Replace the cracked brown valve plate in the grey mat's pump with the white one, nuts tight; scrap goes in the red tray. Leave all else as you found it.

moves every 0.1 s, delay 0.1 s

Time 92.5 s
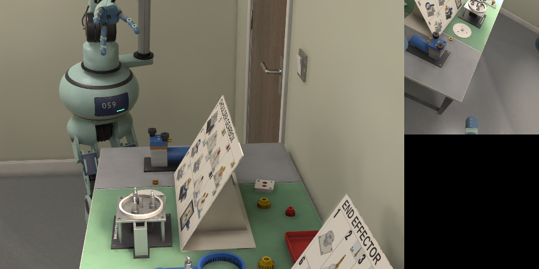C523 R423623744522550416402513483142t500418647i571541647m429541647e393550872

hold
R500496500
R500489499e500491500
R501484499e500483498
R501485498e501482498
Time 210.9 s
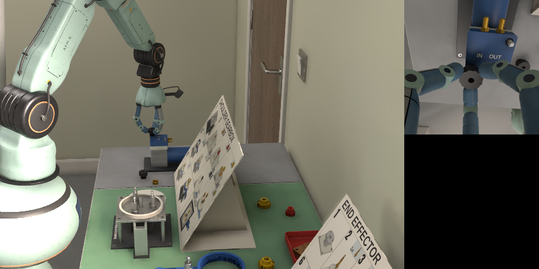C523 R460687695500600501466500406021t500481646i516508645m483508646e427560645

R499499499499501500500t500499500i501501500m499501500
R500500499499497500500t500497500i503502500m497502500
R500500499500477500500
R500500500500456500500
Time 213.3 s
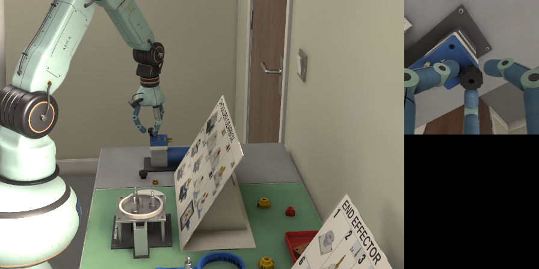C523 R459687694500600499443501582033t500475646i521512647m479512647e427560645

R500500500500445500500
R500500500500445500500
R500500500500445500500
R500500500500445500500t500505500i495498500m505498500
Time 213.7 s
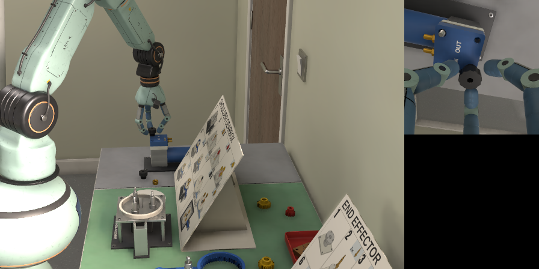C523 R459687694500600500401500512033t500475646i521512647m479512647e427560645

R500500500500445500500t500510500
R500500500500450500500t500507500i495497500m505498500
R500500499500469500500t500499500i495497500m505497500
Rt500503499i499499499m502499499
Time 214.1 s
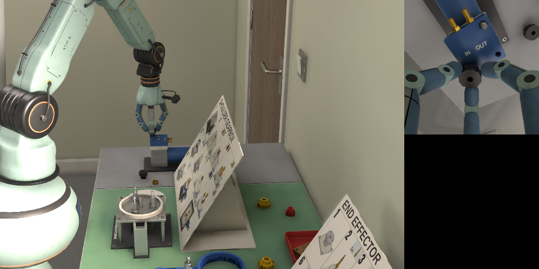C523 R460687694500600500423500437025t500480648i517510647m482511647e427560645

Rt500508497i495497497m506496496
R499501500500505500500t500513495i492495495m510494494
R499500500500526500500t500514494i489494494m513493493
R499500500500548500500
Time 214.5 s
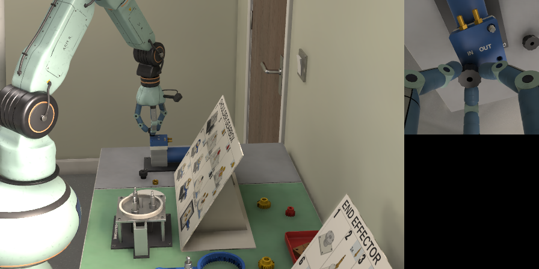C523 R460687694500600500427500431022t500479647i515509646m484510646e427560645

R499500500500558500500m511491494
R499500499500559500500t500512495
R500500499500559500500m510490494
R500500499500559500500
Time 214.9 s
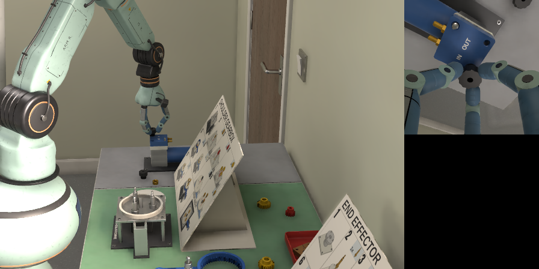C523 R459687694500600500400500505021t500480647i515508646m484511646e426560645

R500500499500559500500
R500500499500559500500
R500500499500559501500
R500500499500559501500m511488493
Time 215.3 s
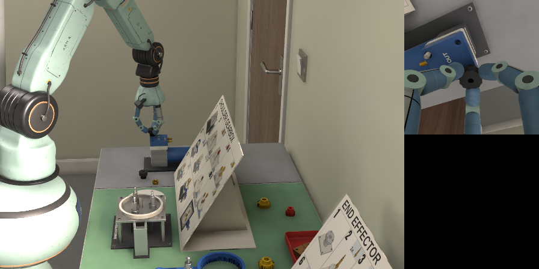C523 R459687694501600500441501581021t500482647i515509646m483511646e426560645

R500500499500559500500
R500500499500558500500
R501500498500559500500
R501500498500559500500
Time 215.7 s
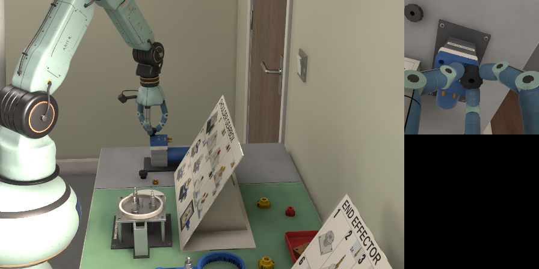C523 R459687695500600499526501597021t500482646i515510646m483511646e427560645

R500500498500559500500
R500500498500559500500
R500500498500560500500
R500500498500560500500
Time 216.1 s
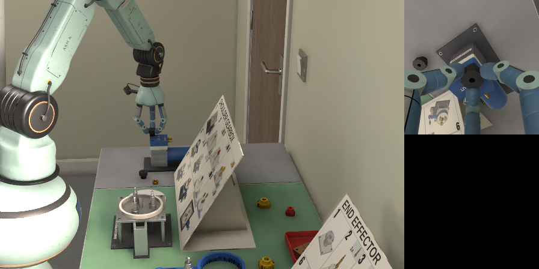C523 R459687695500600499592500540022t500482646i516510646m484511646e427560645

R500500498500559500500
R499500498500559500500
R499500498500559500500
R499500498501559500500
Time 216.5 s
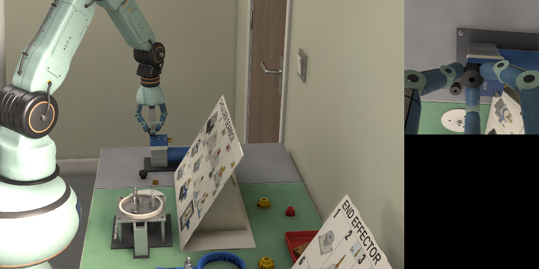C523 R460687695500600499588500453021t500482647i516510646m485511646e427560645

R499500498501559500500i487494494m509488494
R499500498500560501500
R499500498500559501500
R499500499500554500500m509490495
